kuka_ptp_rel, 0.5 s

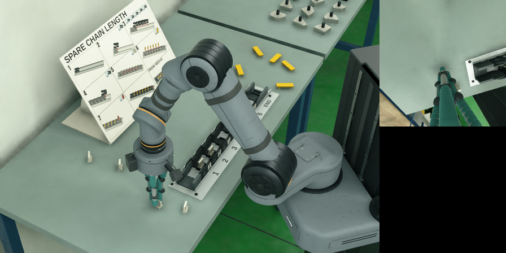R joints -22 63 27 126 -7 32 -29, 435 -139 27, 1 0 -100, -37 -93 -1, 6. Torso joints 714. Base. Camera 639 940 1272, -20 -72 -67, -96 27 0

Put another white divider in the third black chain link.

PTP_REL {A1 0.74, A2 -0.68, A3 -3.43, A4 -0.35, A5 -1.27, A6 4.35, A7 -0.10}
GRIP(0.0)
